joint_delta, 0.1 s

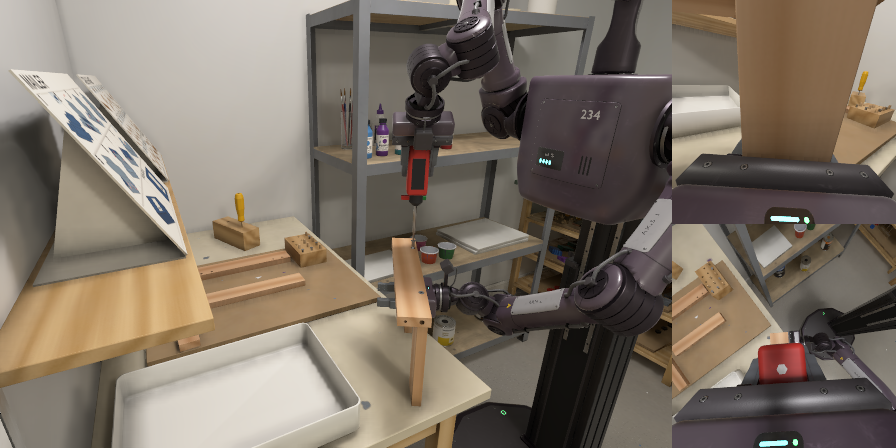R joints 153 -1 -138 101 -73 66 -85, 403 -126 395, -21 -35 -91, -87 49 1, 42. L joints 37 2 -118 69 71 -26 -135, 450 -167 85, 87 -50 -1, -50 -87 0, 59. Torso joints 786. Base. Camera 861 525 574, -36 -86 -36, -92 39 -1

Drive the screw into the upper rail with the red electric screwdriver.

R491512505504505489520490 L496496502493507498497490 B500500500
